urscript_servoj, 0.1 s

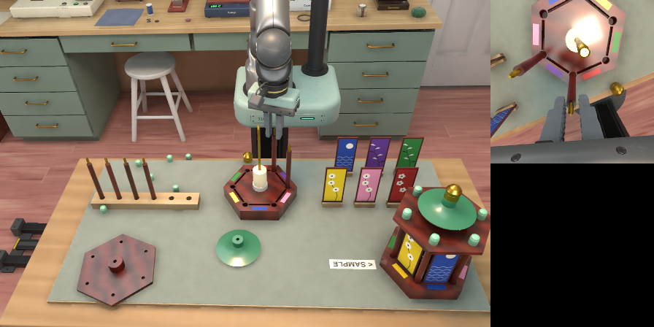R joints 4 2 6 134 0 44 22, 370 13 173, 0 1 -100, -34 -94 -1, 15. Torso joints 519. Camera 1188 8 820, -74 -6 -67, -5 100 -4
servoj([0.0642, 0.0359, 0.1012, 2.3350, 0.0057, 0.7670, 0.3811])
rq_move(221)
set_torso([0.519])

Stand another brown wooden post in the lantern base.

servoj([0.0691, -0.0124, 0.0959, 2.2962, 0.0117, 0.8549, 0.3674])
